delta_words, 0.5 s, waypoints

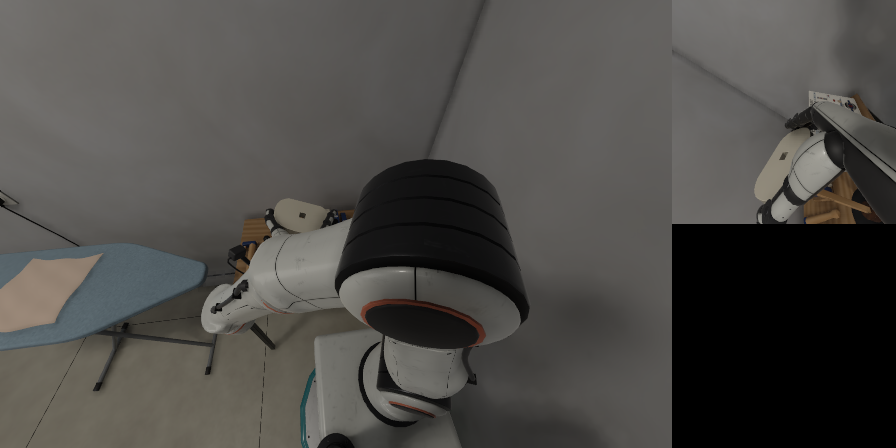R -92 459 422, -9 6 99, 98 17 8, 136, tips 19 -19 172, 31 153 175, 6 149 178, -21 177 161, -49 161 136. Base. Camera 920, 0 76 64, 100 0 0

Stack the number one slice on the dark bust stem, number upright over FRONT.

R left 39 down 41 near 22 tipnear 5 ccw 10 tipright 17 close 2t500508502i501505497m500491501r500500500l499503497 B500501500
